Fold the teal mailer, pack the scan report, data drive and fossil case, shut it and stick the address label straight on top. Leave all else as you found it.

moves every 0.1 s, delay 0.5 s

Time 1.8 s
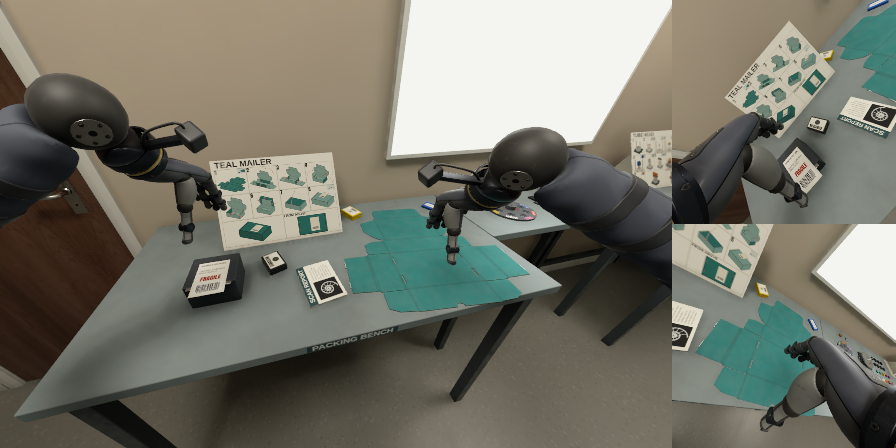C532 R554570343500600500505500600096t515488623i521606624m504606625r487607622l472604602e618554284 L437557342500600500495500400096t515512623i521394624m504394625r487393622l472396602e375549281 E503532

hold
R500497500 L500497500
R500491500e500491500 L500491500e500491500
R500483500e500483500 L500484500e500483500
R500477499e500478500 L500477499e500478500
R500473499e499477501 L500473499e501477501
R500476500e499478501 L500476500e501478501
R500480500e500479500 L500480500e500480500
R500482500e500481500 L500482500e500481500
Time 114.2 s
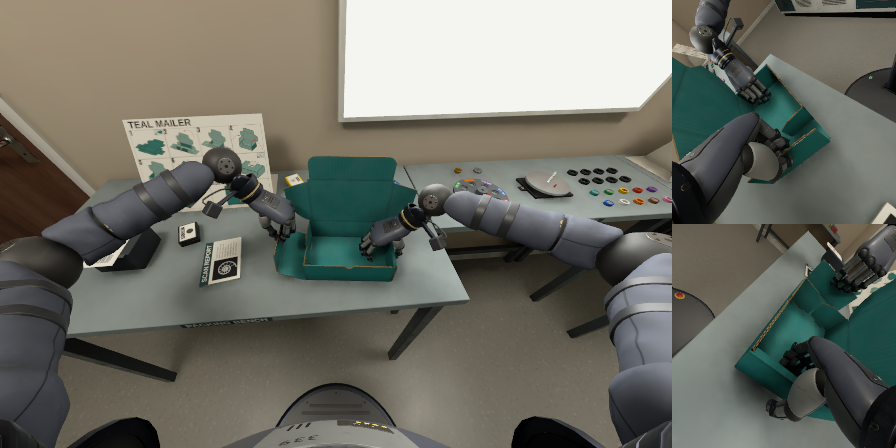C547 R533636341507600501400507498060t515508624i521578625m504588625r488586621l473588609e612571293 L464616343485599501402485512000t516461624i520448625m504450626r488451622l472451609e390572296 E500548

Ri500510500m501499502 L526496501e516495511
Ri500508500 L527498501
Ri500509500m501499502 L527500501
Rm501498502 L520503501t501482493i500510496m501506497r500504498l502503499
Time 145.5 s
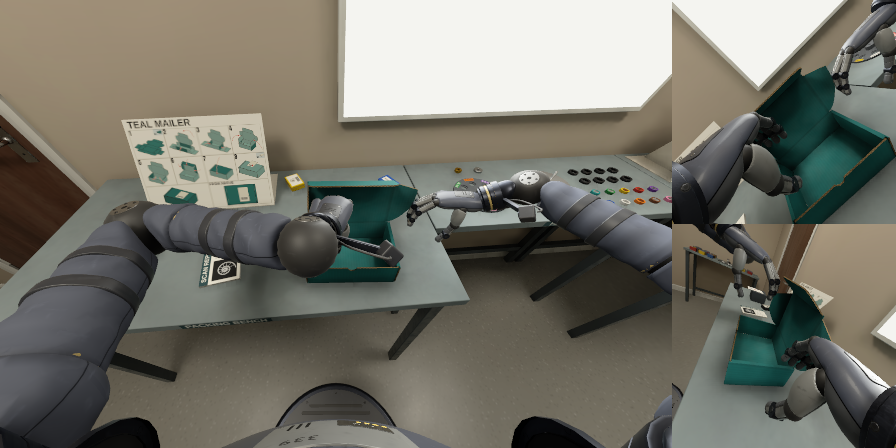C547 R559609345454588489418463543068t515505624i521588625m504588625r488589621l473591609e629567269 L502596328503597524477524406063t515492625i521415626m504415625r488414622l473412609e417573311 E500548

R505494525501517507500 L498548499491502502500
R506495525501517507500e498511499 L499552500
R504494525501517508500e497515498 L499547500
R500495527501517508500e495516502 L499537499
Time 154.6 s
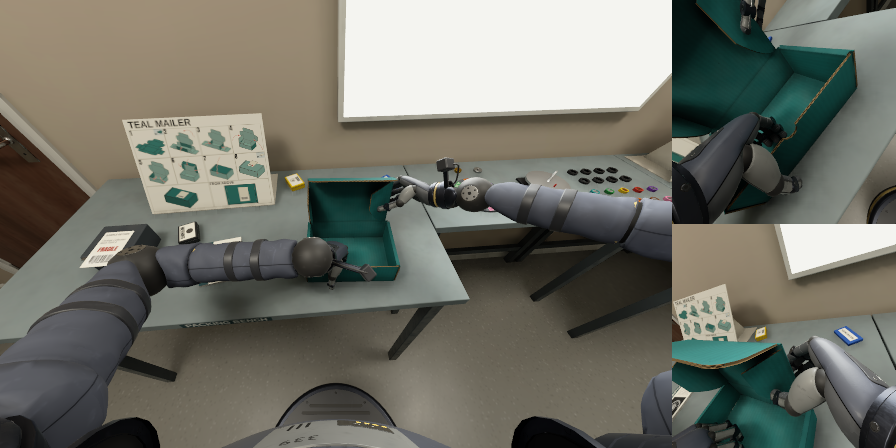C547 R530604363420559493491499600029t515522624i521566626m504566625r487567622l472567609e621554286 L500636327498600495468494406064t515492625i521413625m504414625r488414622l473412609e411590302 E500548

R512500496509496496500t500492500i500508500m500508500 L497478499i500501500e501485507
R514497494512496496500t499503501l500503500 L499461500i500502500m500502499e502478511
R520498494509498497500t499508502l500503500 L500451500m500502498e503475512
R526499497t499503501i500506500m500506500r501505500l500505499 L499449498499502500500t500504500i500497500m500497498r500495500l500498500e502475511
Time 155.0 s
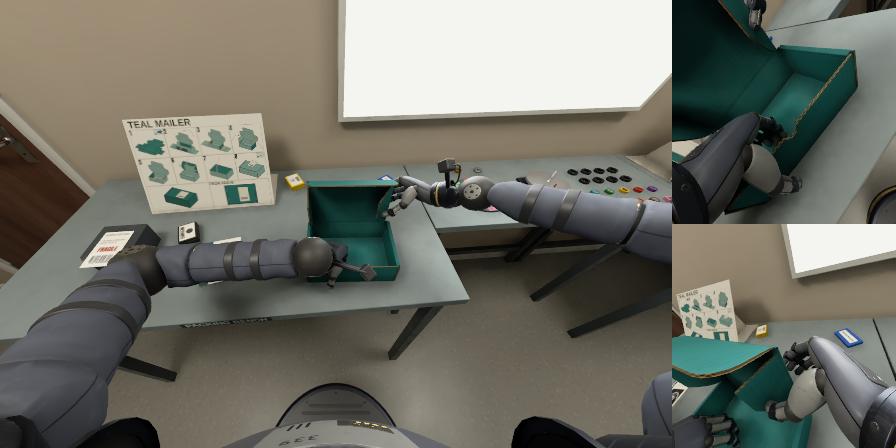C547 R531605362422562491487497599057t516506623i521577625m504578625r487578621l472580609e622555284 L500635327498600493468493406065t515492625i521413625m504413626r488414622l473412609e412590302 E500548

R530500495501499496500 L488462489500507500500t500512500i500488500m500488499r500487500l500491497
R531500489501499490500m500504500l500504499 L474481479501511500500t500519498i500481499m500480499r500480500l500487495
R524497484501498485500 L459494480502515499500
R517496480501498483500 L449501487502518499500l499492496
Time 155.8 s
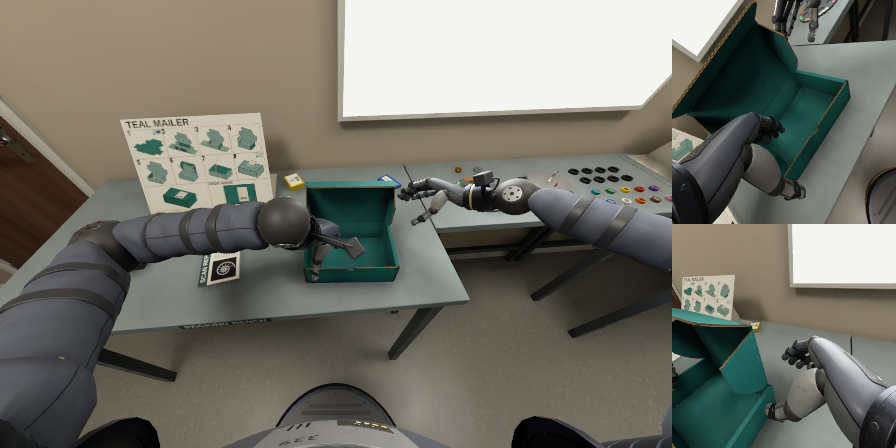C548 R551604356436577497478486597073t515503624i521591625m504591625r488591622l472592608e630556269 L488610319496600492454491412096t515509623i521396625m504396626r488395622l473401605e399577301 E500548

R515498480502498482500 L448502519503517499500
R514498480501498482500 L447503519502518500500
R514499481501498483500 L447503519502518500500
R514499482501498484500 L448503518503518499500
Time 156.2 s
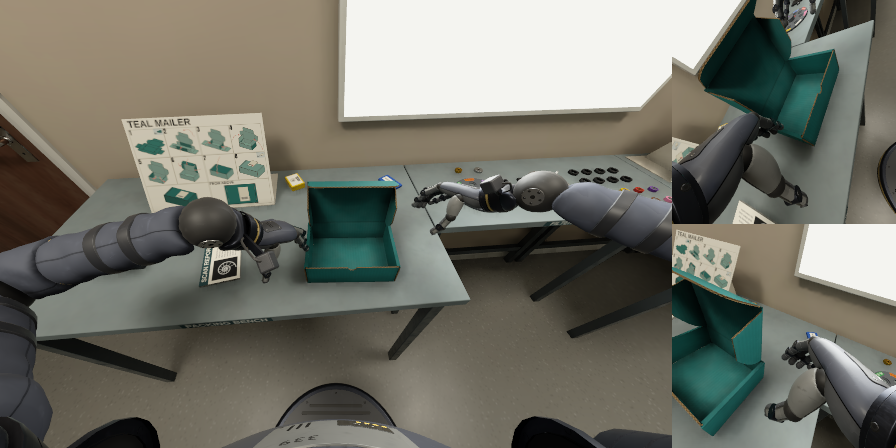C548 R559604347459591497472491596073t515503624i521591625m504591625r488591622l472592608e634551262 L465611322496600497432495427096t515512623i521395624m504394625r488393622l472396602e375570278 E500548

R512499485501498487500 L448503518503518499500
R508499489501499490500 L450503517503517500500
R504500495500499494500 L458503515502515500500
R501501499 L468502512501512500500
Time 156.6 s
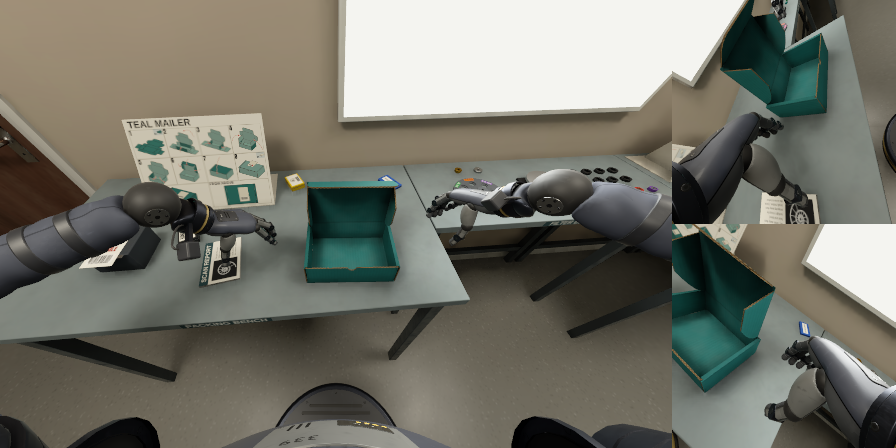C547 R566603338485599499468496595073t515503624i521591625m504591625r488591622l472592608e636550256 L442612330497600502415498447096t515512623i521395624m504394625r488393622l472396602e366564263 E500548

L482501507501507500500
hold
hold
R500500499
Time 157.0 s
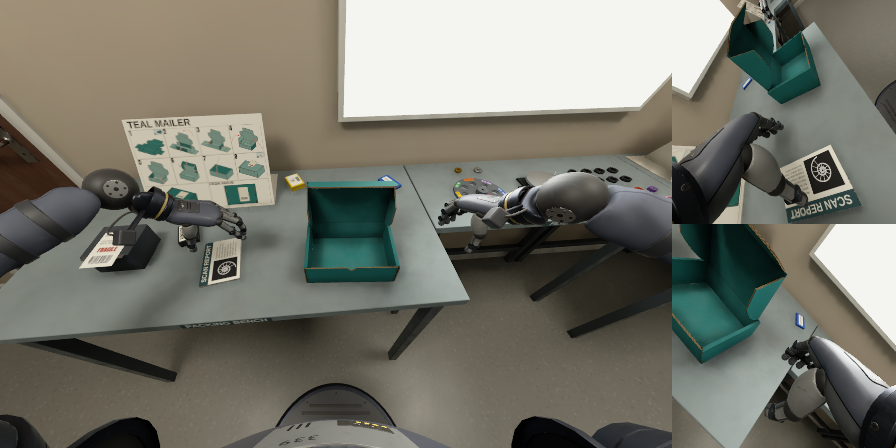C547 R571603333500600500466500594073t515503624i521591625m504591625r488591622l472592608e636550253 L421613338500600506405502469096t515512623i521395624m504394625r488393622l472396602e365564259 E500548

hold
hold
R500500499 L500500499
R501499498 L499499498
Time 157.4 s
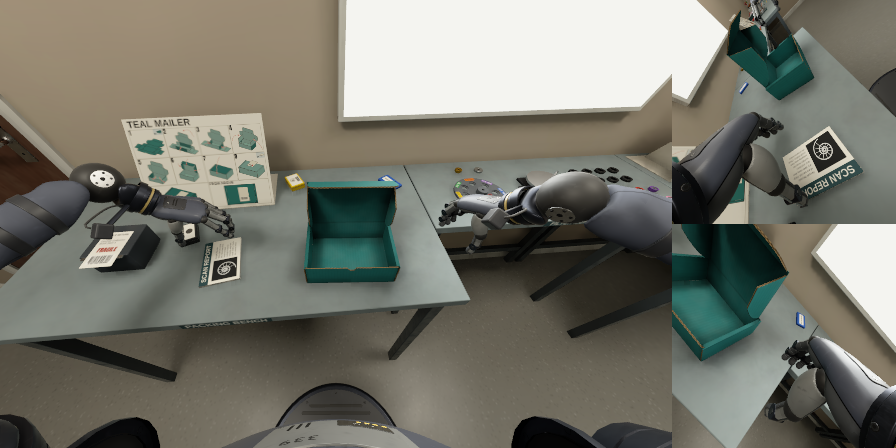C547 R571603333500600500466500594073t515503624i521591625m504591625r488591622l472592608e636550253 L416614340500600507403502475096t515512623i521395624m504394625r488393622l472396602e365564260 E500548

hold
hold
R499500500
hold
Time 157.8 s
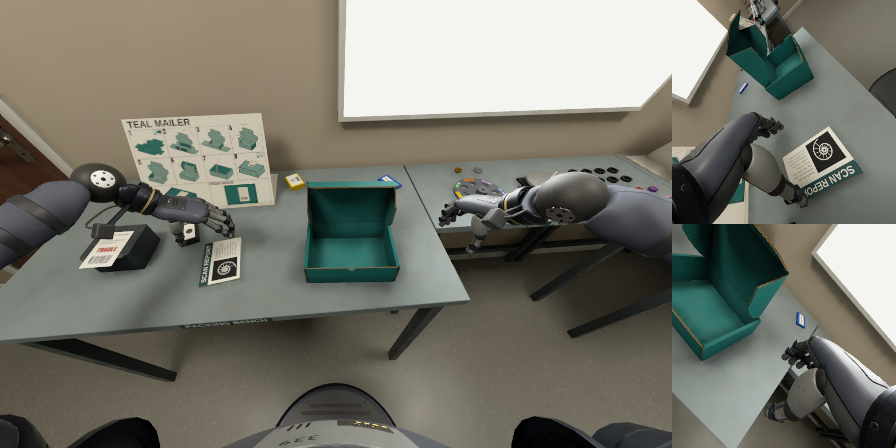C548 R571603333500600500466500594073t515503624i521591625m504591625r488591622l472592608e636550253 L417614339500600507403502475096t515512623i521395624m504394625r488393622l472396602e365564260 E500548

Li500499500
L500500500t500505498i500493497m500497498r500499499
Lt499513494i500486493m500489494r500493496l500496498
Lt499519489i500480487m500483489r500489493l499491493
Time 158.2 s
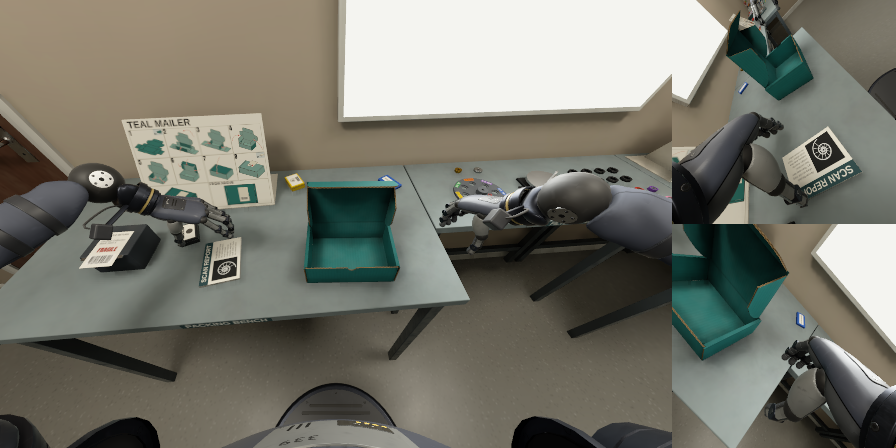C548 R571603333500600500466500594073t515503624i521591625m504591625r488591622l472592608e636550253 L416613339500600507403502475096t515512623i521395624m504394625r488393622l472396602e365564259 E500548

Lt499518487i500481485m500484488r500481487l498483486
Lt500512489i500488489m500489491r500486490l498482484
Lt501506493i500494493m500492493r500491493
Lr500494495l499494493
hold
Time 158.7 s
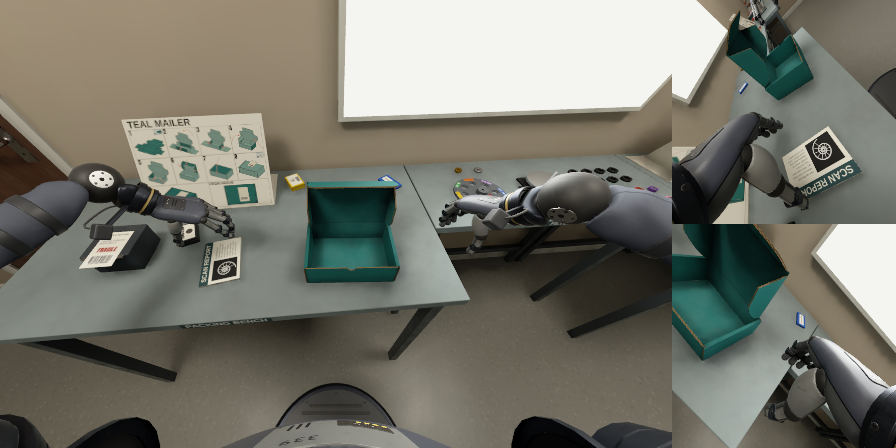C547 R571603333500600500466500594073t515503624i521591625m504591625r488591622l472592608e636550253 L416613339500600507403502475096t515521619i521387621m504387621r488389619l472394601e365564260 E500548

L500503500t500495505i500507506m500507506r500508506l502505506
L500510500t500488510i500511510m500512510r500512510l502510511
L501518499i500511509m500512509r500512509l502511511
L501525499t500491507i500505504m500505504r500505504l501505505
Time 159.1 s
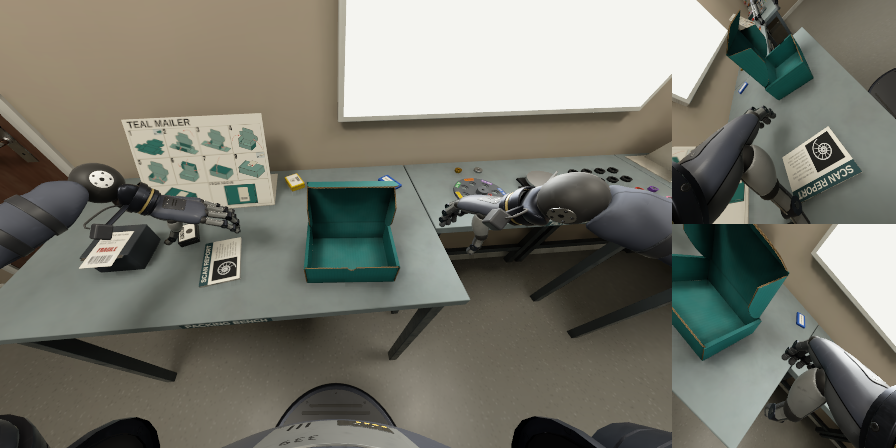C548 R571603333500600500466500594073t515503624i521591625m504591625r488591622l472592608e636550253 L416613339500600507403502475096t515536607i521371608m504371609r487373608l470376585e365564260 E500548

L501529499500501501500t500497503m500499500r500503502l500503502e501504501
L501531500t500503497i500502501m500501500
L501529500t500503497i500503502m500503502
L501525499t500500499
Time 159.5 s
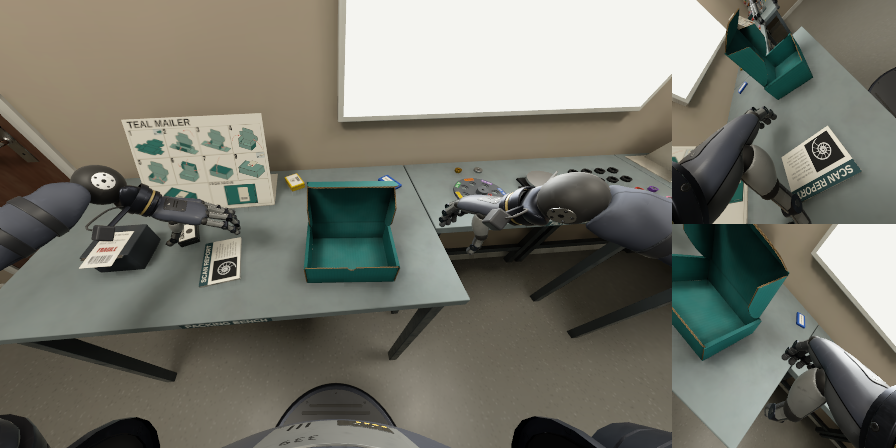C547 R571603333500600500466500594073t515503624i521591625m504591625r488591622l472592608e636550253 L416616339500600507403502475096t515529613i521378614m504379616r487379613l471382592e365565260 E500548

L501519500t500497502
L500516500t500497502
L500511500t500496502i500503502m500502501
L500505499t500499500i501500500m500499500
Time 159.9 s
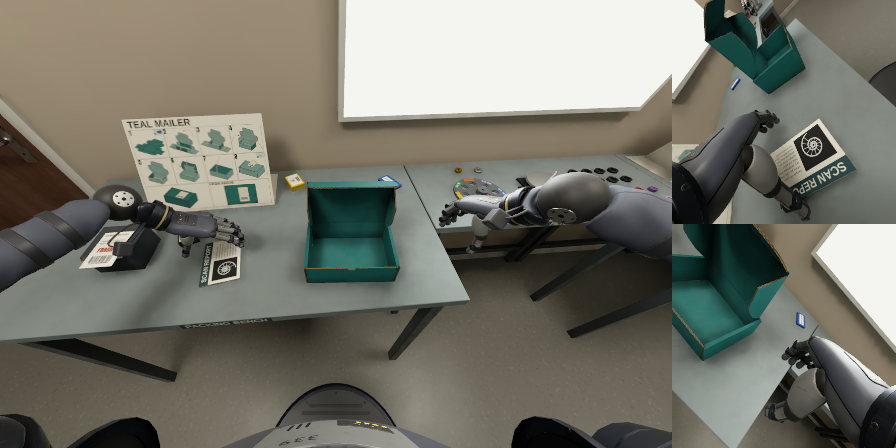C548 R571603333500600500466500594073t515503624i521591625m504591625r488591622l472592608e636550253 L417629339499600507403501476096t515525616i521383617m504382618r488384616l472387596e366568261 E500548

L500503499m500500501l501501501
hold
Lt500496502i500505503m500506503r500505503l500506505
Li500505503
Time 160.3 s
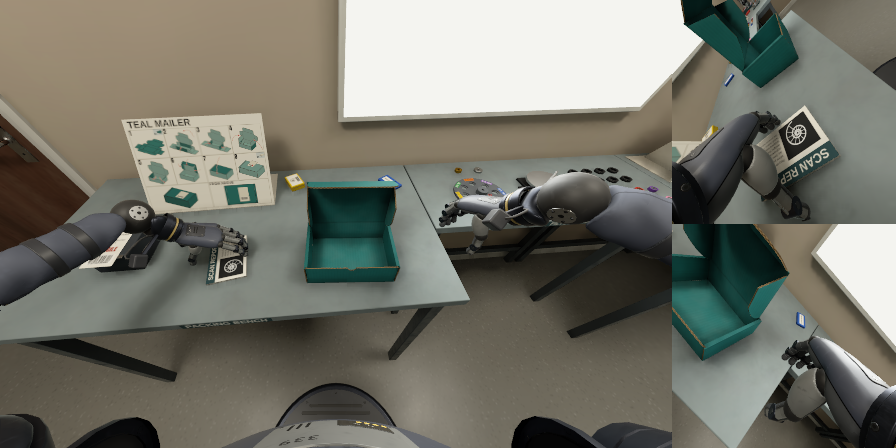C548 R571603333500600500466500594073t515503624i521591625m504591625r488591622l472592608e636550253 L417637339499600507403501476096t515523617i521385619m504384619r488384616l472387596e367571262 E500548

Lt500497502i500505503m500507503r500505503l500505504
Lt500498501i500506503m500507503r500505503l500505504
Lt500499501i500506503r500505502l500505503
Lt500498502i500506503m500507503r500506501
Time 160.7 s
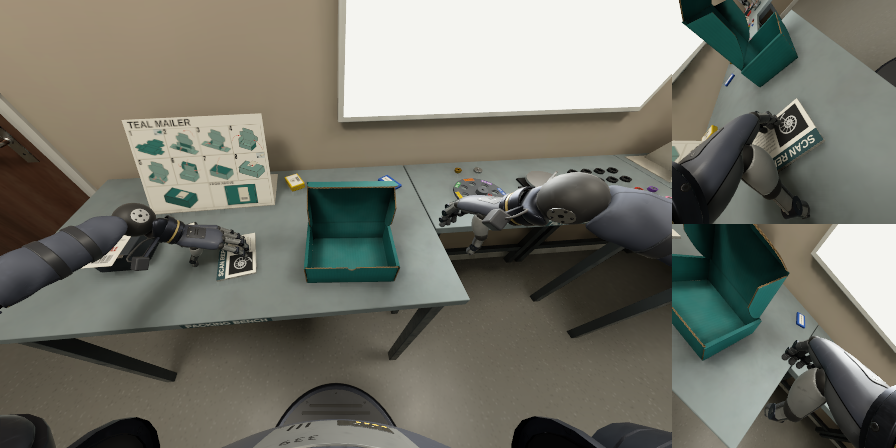C547 R571603333500600500466500594073t515503624i521591625m504591625r488591622l472592608e636551253 L417638339500600507403502476096t515522617i521385619m504383619r488384616l472388596e367571262 E500548

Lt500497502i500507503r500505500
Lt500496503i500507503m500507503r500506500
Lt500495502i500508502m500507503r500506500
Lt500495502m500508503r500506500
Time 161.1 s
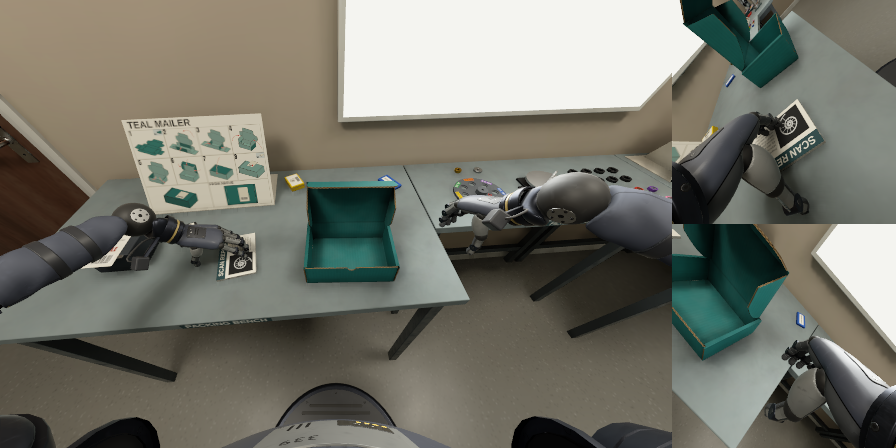C547 R571603333500600500466500594073t515503624i521591625m504591625r488591622l472592608e636551253 L417637339501600508403503476096t515517620i521389622m504385621r488391621l472396602e366571262 E500548

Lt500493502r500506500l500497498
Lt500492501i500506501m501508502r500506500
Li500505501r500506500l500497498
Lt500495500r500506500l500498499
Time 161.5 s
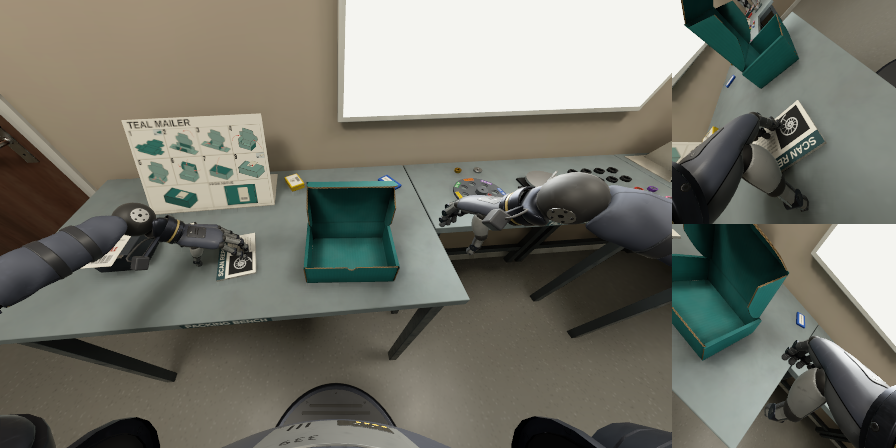C547 R571603333500600500466500594073t515503624i521591625m504591625r488591622l472592608e636551253 L417637339501600508403503476096t515515622i521392623m504386622r488399621l472398603e366571262 E500548

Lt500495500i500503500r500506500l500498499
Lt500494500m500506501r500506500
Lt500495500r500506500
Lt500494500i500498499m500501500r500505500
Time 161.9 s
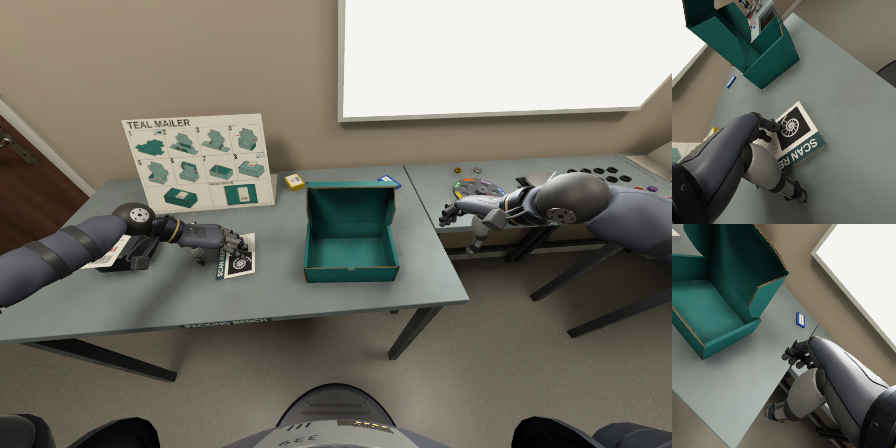C547 R571603333500600500466500594073t515503624i521591625m504591625r488591622l472592608e636551253 L418637340502600508403504476096t515505624i521397625m504389624r488407621l472395602e366571262 E500548

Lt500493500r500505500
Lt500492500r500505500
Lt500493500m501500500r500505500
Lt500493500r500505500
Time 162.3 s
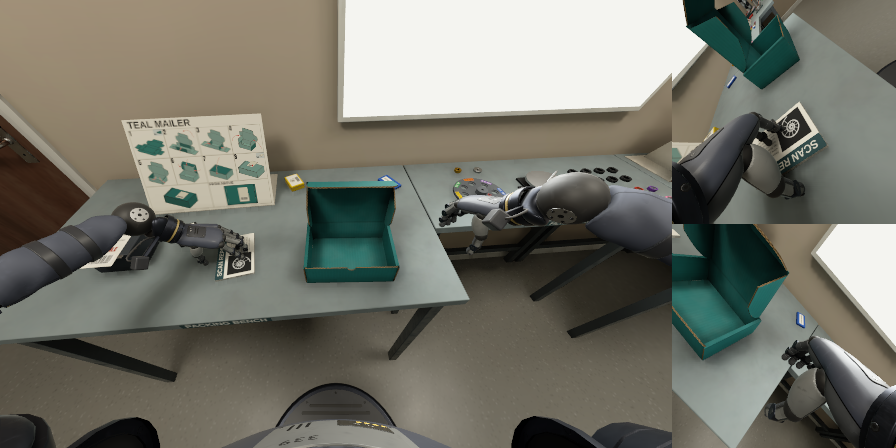C547 R571603333500600500466500594073t515503624i521591625m504591625r488591622l472592608e636551253 L418637340502600508403504476089t515499624i521398625m504391624r488414621l472393600e366571262 E500548

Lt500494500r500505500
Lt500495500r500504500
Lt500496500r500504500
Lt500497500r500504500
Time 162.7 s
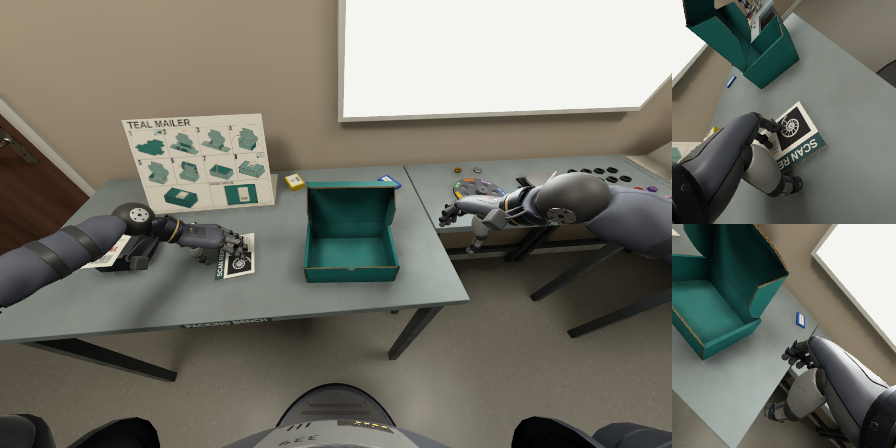C547 R571603333500600500466500594073t515503624i521591625m504591625r488591622l472592608e636551253 L417637339502600508403503476083t515491624i521396625m503389623r488421621l472393600e366571262 E500548

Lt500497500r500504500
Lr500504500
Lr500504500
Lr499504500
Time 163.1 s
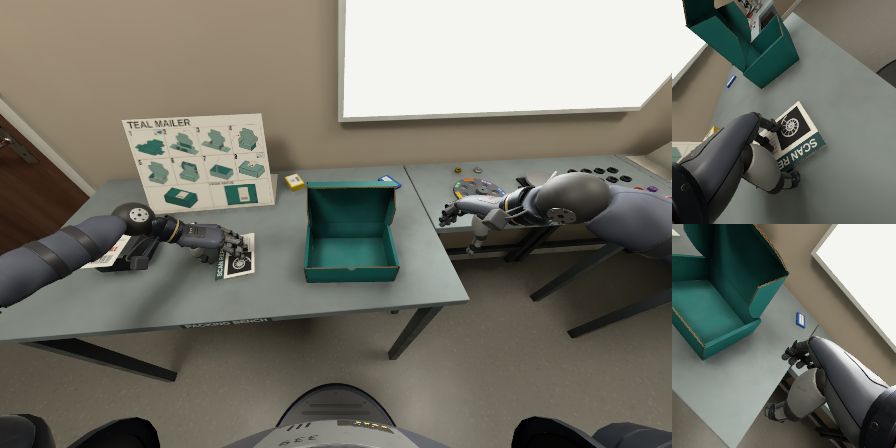C547 R571603333500600500466500594073t515503624i521591625m504591625r488591622l472592608e636551253 L417637339501600508403503476076t515484624i521396625m504389623r488426621l472393600e366571262 E500548

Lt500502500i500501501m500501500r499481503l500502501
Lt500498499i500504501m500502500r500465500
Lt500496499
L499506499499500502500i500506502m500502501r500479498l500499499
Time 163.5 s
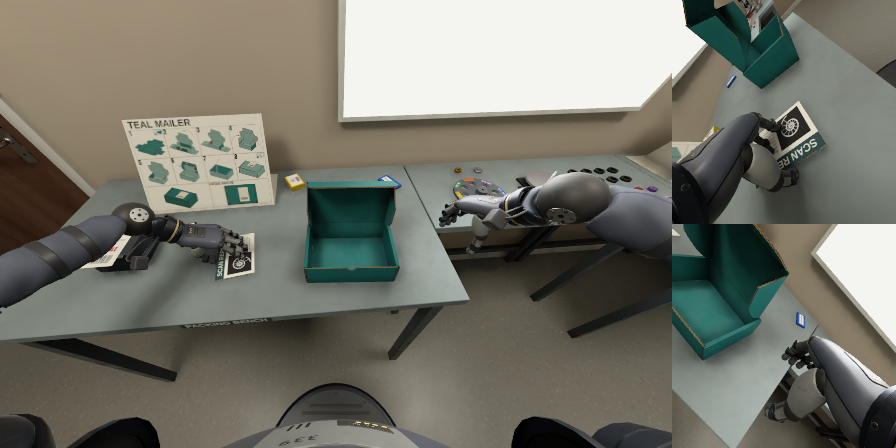C547 R571603333500600500466500594073t515503624i521591625m504591625r488591622l472592608e636551253 L417637339501600508403503476073t515480624i521396625m504389623r488431621l472393600e366571262 E500548

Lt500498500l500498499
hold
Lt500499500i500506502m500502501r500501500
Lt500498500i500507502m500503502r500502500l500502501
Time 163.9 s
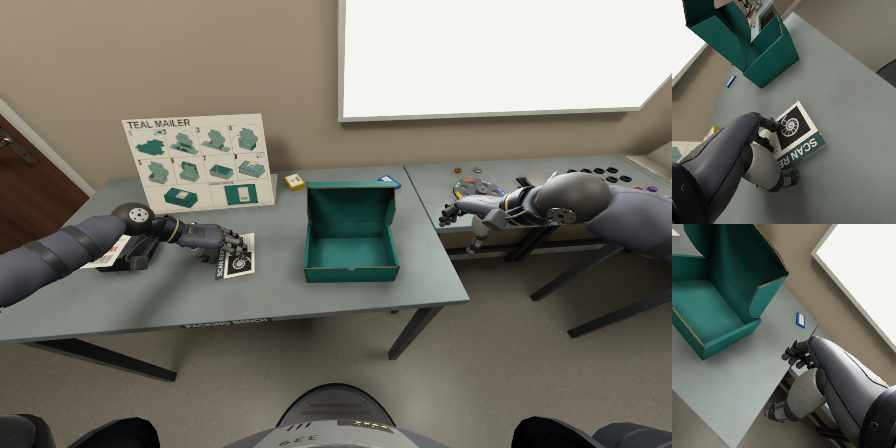C547 R571603333500600500466500594073t515503624i521591625m504591625r488591622l472592608e636551253 L417637339501600508403503476073t516480624i521394624m504390623r487410623l472395601e366571262 E500548

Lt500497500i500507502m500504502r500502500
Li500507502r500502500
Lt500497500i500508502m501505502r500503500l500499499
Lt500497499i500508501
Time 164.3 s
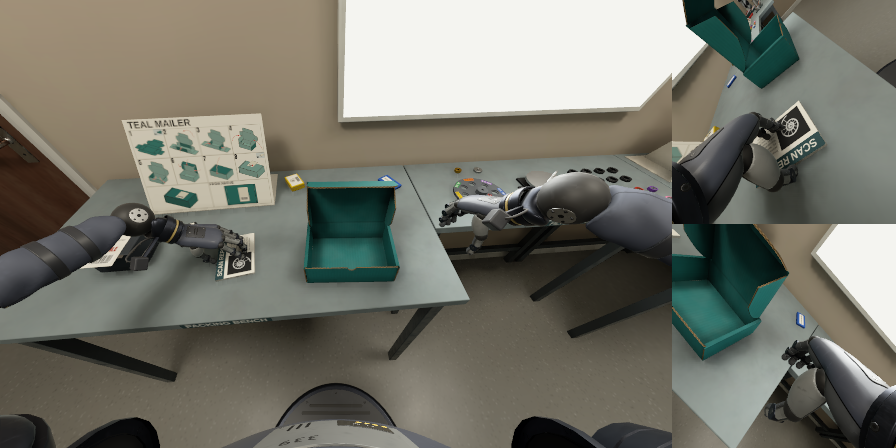C547 R571603333500600500466500594073t515503624i521591625m504591625r488591622l472592608e636551253 L417637339502600508403504476069t515476624i521395625m504390623r487399621l472393600e366571261 E500548

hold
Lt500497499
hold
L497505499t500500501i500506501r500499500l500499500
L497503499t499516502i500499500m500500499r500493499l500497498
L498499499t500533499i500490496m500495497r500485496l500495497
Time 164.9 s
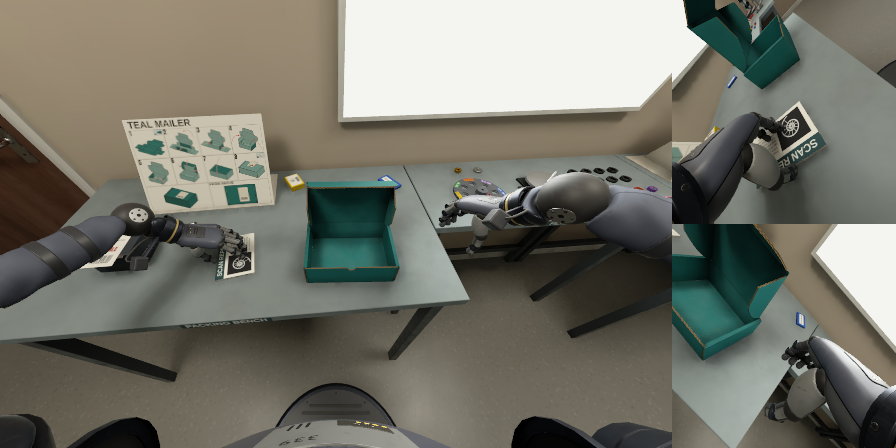C547 R571603333500600500466500594073t515503624i521591625m504591625r488591622l472592608e636551253 L417637340502600508403504476066t515475624i521398625m504391624r488403621l472394600e366571261 E500548

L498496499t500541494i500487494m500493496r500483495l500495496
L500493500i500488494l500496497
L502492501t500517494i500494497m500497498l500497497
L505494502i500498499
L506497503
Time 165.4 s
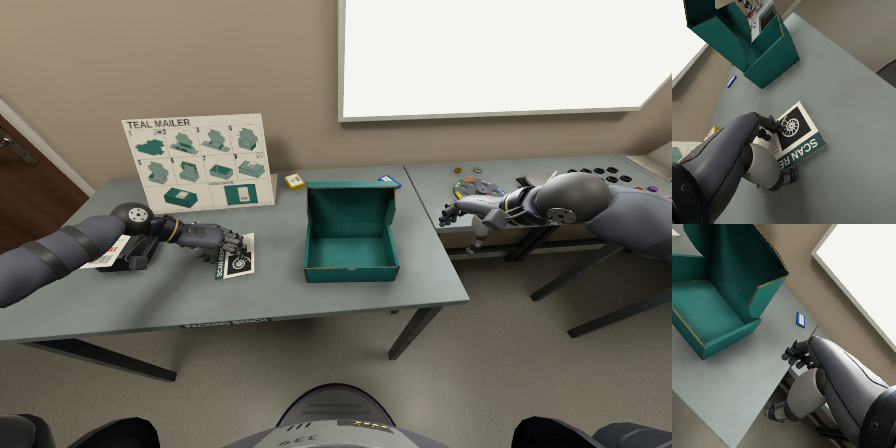C547 R571603333500600500466500594073t515503624i521591625m504591625r488591622l472592608e636550253 L417636339501600507403503476082t515490625i521396624m504390623r488395620l472392600e366570261 E500548

L506499503l499497498
L506500503
L506500503
L506500503
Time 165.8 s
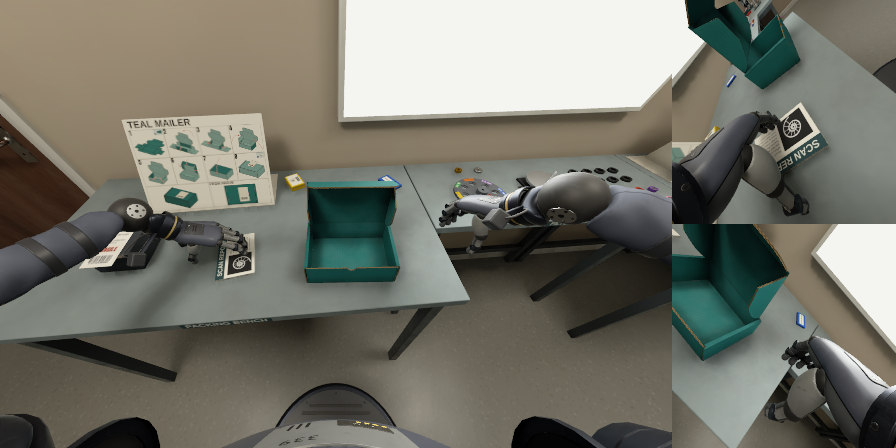C547 R571603333500600500466500594073t515503624i521591625m504591625r488591622l472592608e636550253 L418634339500600507403501476096t515521618i521384618m504384620r487384616l473389598e366570262 E500548

L506500503
L506500503
L507500503
L507500503
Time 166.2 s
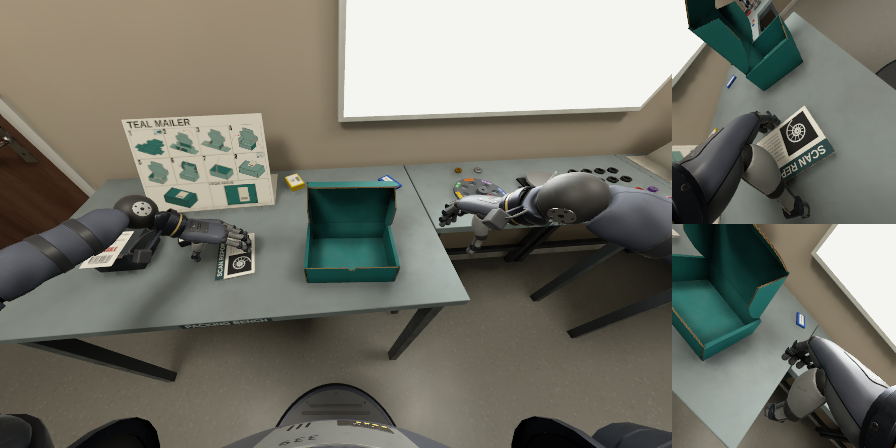C548 R571603333500600500466500594073t515503624i521591625m504591625r488591622l472592608e636550253 L421633341499600507403501476096t515521618i521384618m504384620r487384616l472387596e367570263 E500548

L506500503
L506500503
L505502503
L503506501
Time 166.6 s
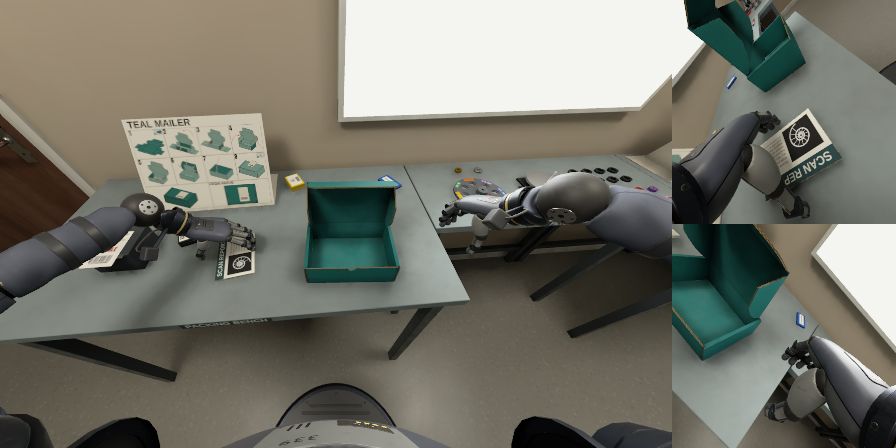C548 R571603333500600500466500594073t515503624i521591625m504591625r488591622l472592608e636550253 L423633342499600507403501476096t515521618i521384618m504384620r487384616l472386596e368571265 E500548

L501510500
L500511500
L500509500
L500505500500501500500e500498501
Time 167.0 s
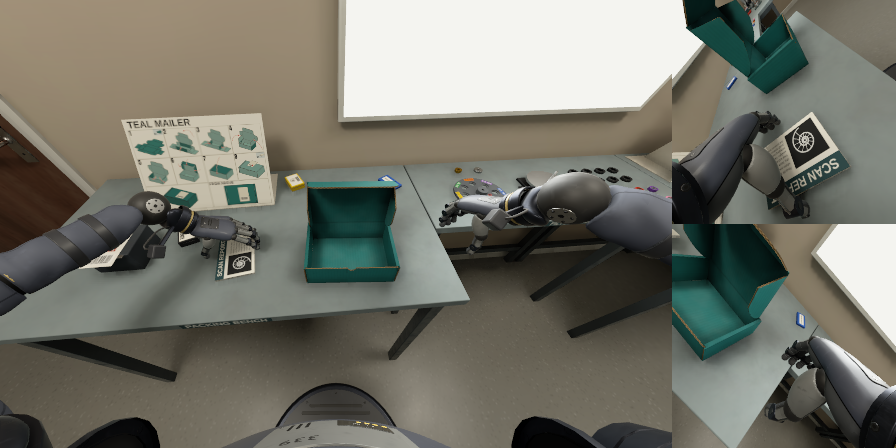C548 R571603333500600500466500594073t515503624i521591625m504591625r488591622l472592608e636550253 L426634343499600507403501476096t515521618i521384618m504384620r487384616l472386596e369572267 E500548

hold
hold
Lt500495503i500505503m500505503r500505503l500505504
hold
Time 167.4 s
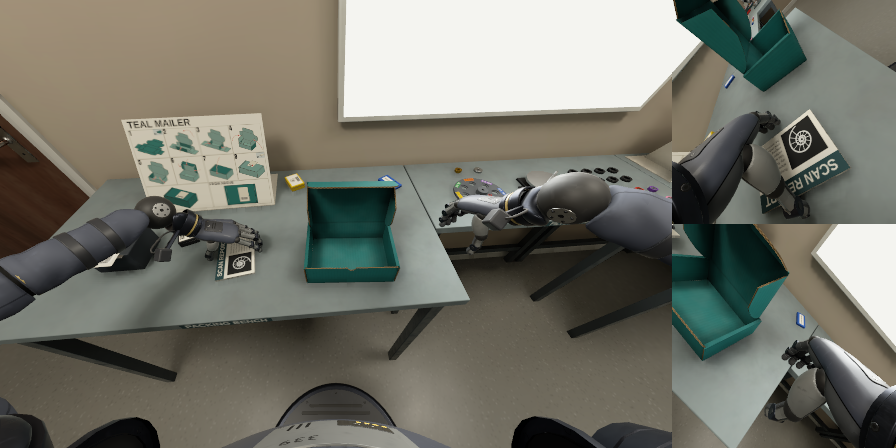C548 R571603333500600500466500594073t515503624i521591625m504591625r488591622l472592608e636550253 L426638343499600507403501476096t515521618i521384618m504384620r487384616l472386596e370574268 E500548

Li500505503m500505503r500505503
Lt500496503i500505503m500505503r500505503l500508505
Lt500496502i500505503m500505503r500505502
Lt500495502i500505503m500505502r500505502
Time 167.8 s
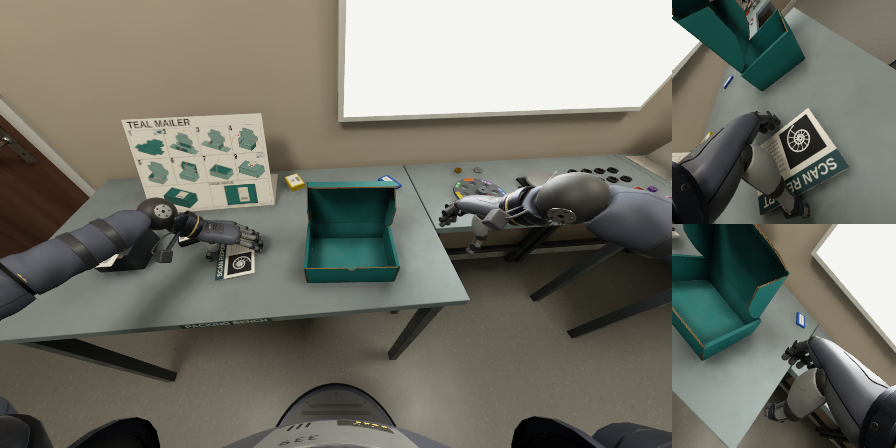C548 R571603333500600500466500594073t515503624i521591625m504591625r488591622l472592608e636550253 L426638344499600507403501476096t515521618i521385619m504385620r487385617l472387596e370573268 E500548

Lt500493502i500505502m500507501r500505501l500501501
Li500505502r500506500
Lt500501500i500499500
Lm500506501r500499500l500502501
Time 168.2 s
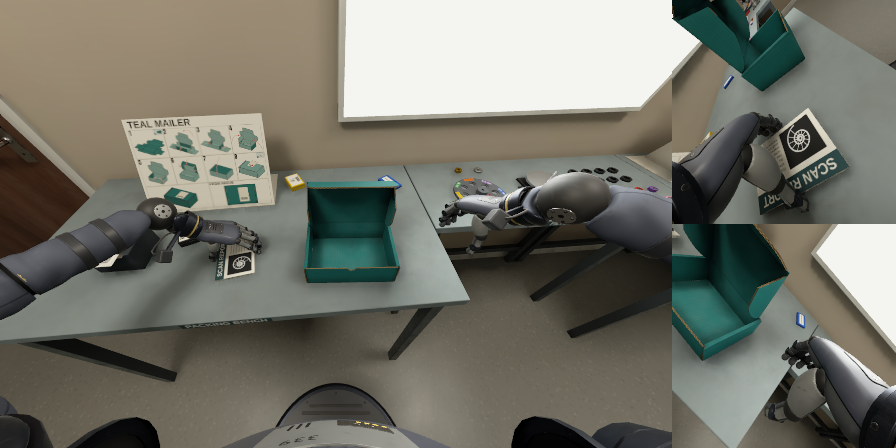C547 R571603333500600500466500594073t515503624i521591625m504591625r488591622l472592608e636550253 L426638344500600507403501476096t515515622i521392623m504390624r488392621l472397603e370573268 E500548

Lm500506501l500503502
hold
Lt500495502i500502501m500501501
Lt500490503i500504502m500502501r500501500
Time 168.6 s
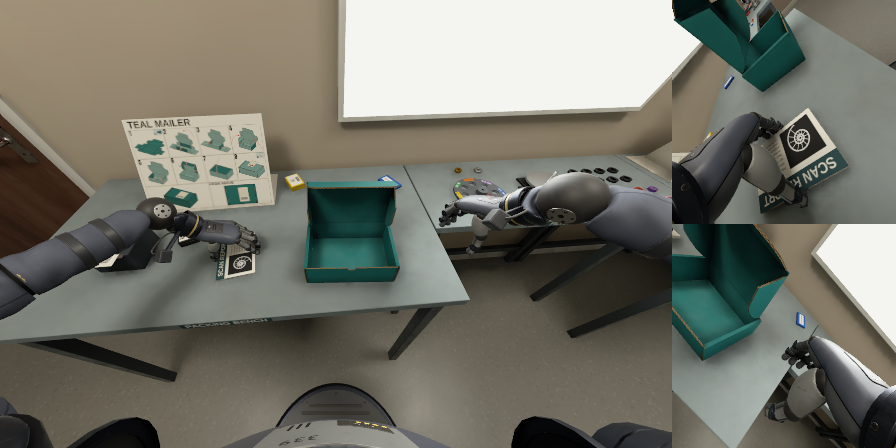C547 R571603333500600500466500594073t515503624i521591625m504591625r488591622l472592608e636550253 L426638344500600507403502476096t515513623i521395624m504395625r488398621l472398603e370573268 E500548

hold
Lt500492502m500504500
Lt500493502r500501500
hold
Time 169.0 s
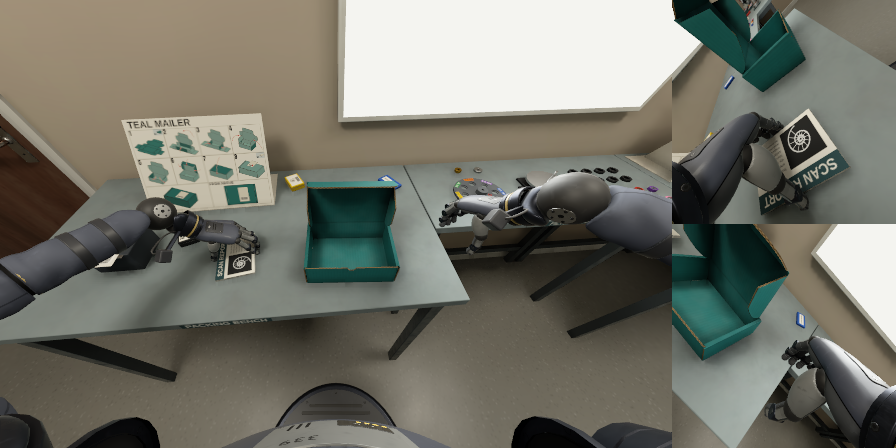C547 R571603333500600500466500594073t515503624i521591625m504591625r488591622l472592608e636550253 L426638344500600507403502476096t515514622i521395624m504396625r488395622l472402605e370573268 E500548

hold
L498502496500496500500
L496502491500492500500
L493502485500487501500
L492501481499484501500
L492501478499482500500
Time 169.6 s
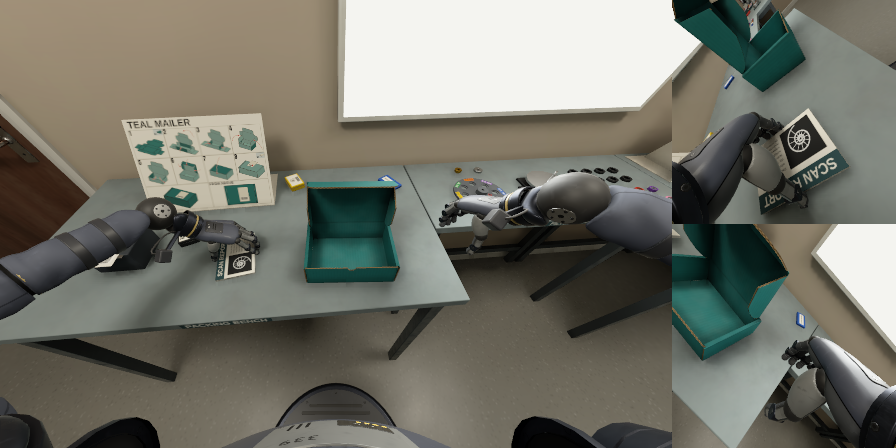C547 R571603333500600500466500594073t515503624i521591625m504591625r488591622l472592608e636550253 L426638344500600507403502476096t515513623i521396625m504396625r488397622l472402606e370573268 E500548

L492502478500481500500
L491502478500481500500
L491502478499481500500
L492502478499481500500
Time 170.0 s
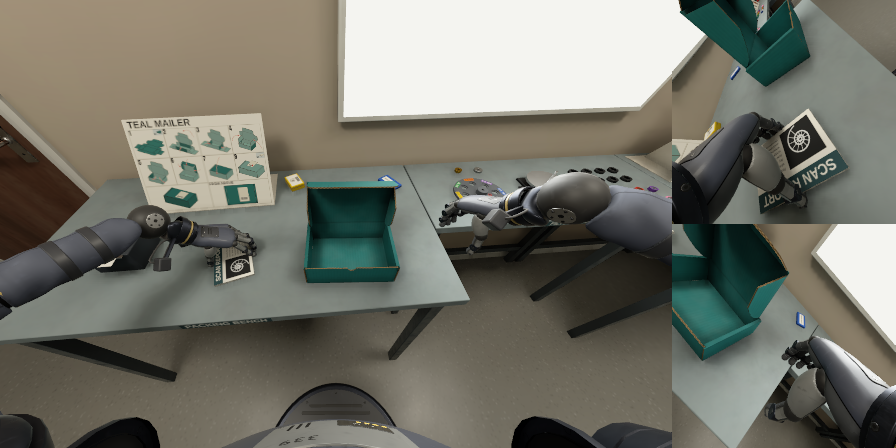C547 R571603333500600500466500594073t515503624i521591625m504591625r488591622l472592608e636550253 L424638338498600507408501460096t514513623i521396625m504396625r488397622l472402606e366570260 E500548

L492502478500480500500t502493502r500501500
L491502478500480500500
L491502478499481500500
L492501478499481500500
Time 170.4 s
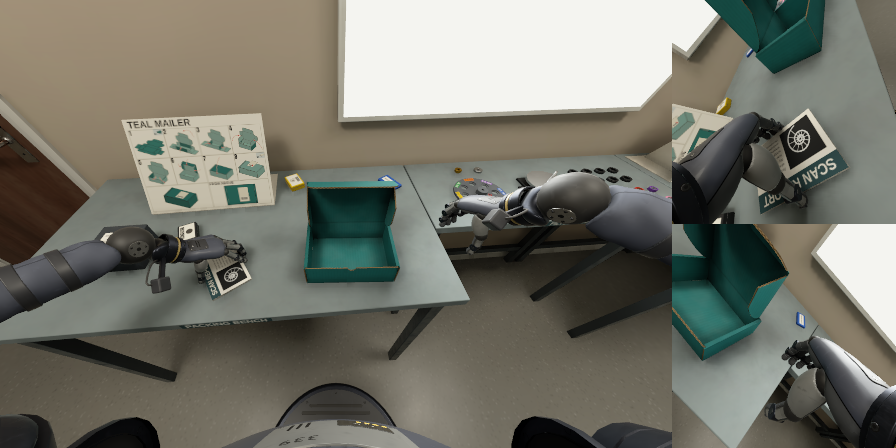C547 R571603333500600500466500594073t515503624i521591625m504591625r488591622l472592608e636550253 L420638329497600506424502436096t514513623i521396625m504396625r488397622l472402606e362563249 E500548

L492501478499481501500
L491502479500480501500
L491502479500480500500
L491501479500481500500
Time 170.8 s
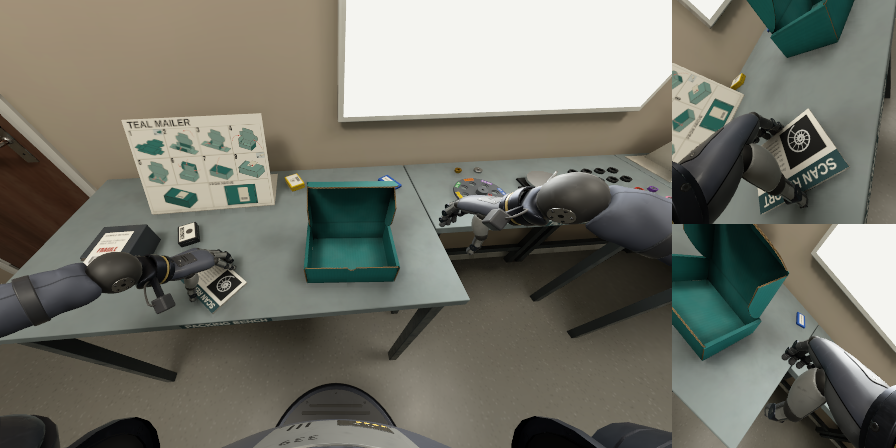C547 R571603333500600500466500594073t515503624i521591625m504591625r488591622l472592608e636550253 L416638320495600505445502416096t515513623i521396625m504396625r488397621l472402606e361557240 E500548

L491501479499481500500
L491502480499481500500
L492501481500482500500
L494501484500485500500t499493502r500501500
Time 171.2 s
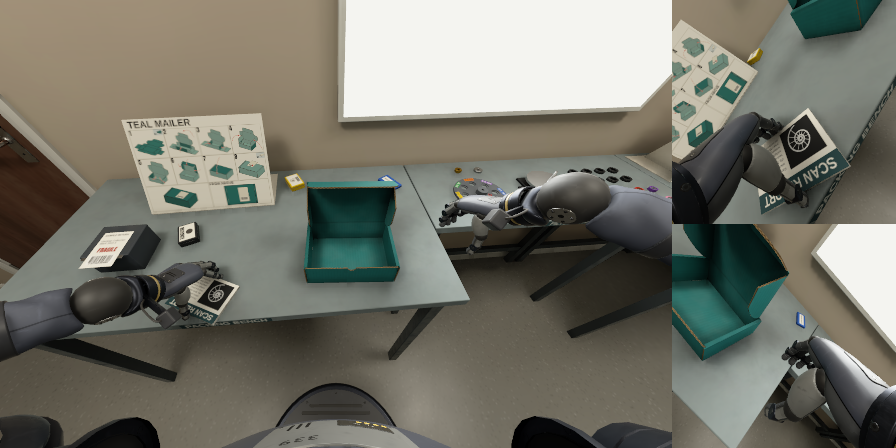C547 R571603333500600500466500594073t515503624i521591625m504591625r488591622l472592608e636550253 L413638311494600504471502404096t516513623i521396625m504396625r488397621l472402606e360551234 E500548

L495501489499490500500t499495502i500502501m500502501
L495500494500495497500t500498500i500501500m500501500l500499500
L496499498501498494500t501500500i500499500m500499500r500499500
L497499500501500495500t500501500i500498499m500498500r500497500l500498499
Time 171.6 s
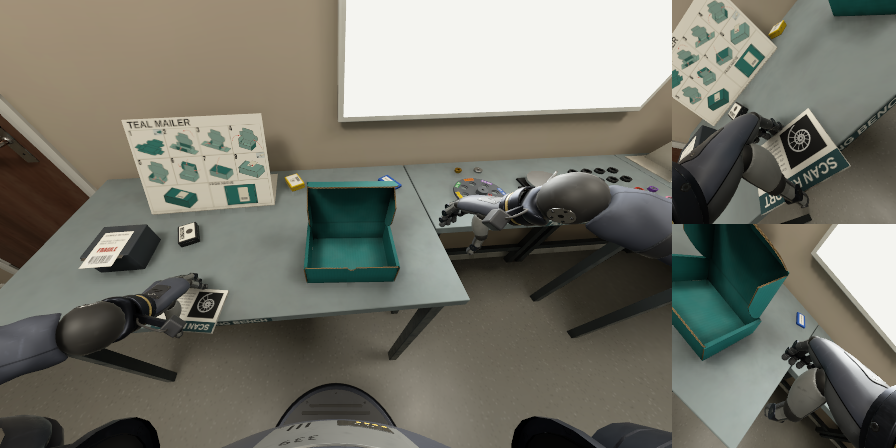C547 R571603333500600500466500594073t515503624i521591625m504591625r488591622l472592608e636550253 L409638302493600502499502400096t516513623i521396625m504396625r488398621l472402606e361548231 E500548

L499499500501500498500t500503499i500496498m500496499r500496500l500497499
L500497499504500500500t500504499i500495498m500495499r500495499l500497498e501500494
L500496498507500501500t500504498i500496498r500495498l500493496
L500498496508500501500t499501499i500499499m500498499r500496499l499492495
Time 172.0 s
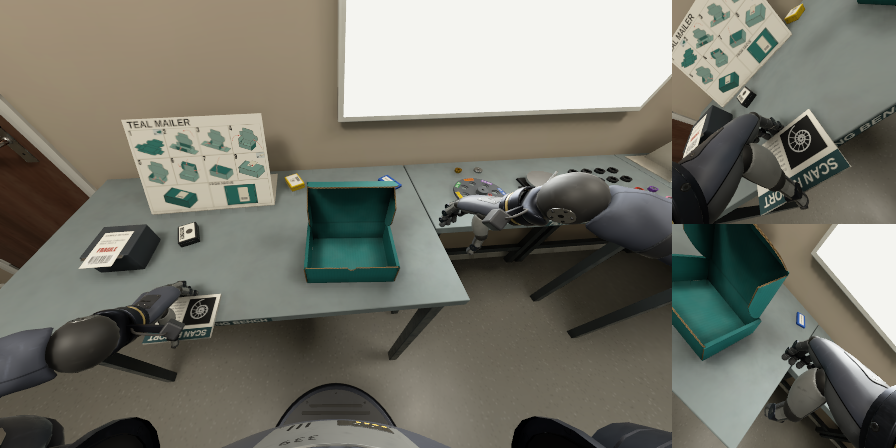C548 R571603333500600500466500594073t515503624i521591625m504591625r488591622l472592608e636550253 L408638299497600502509502400096t516514622i521395624m504396625r488398621l472401605e361545228 E500548

L501501495508500500500t499494502i500504502m500503501r500501501l499497498
L501502496506500500500t499490504i500503502m500503501
L500502497t500493503m500504501r500503501l500502501
L500502497501500500500t500495501m500501500r500504500
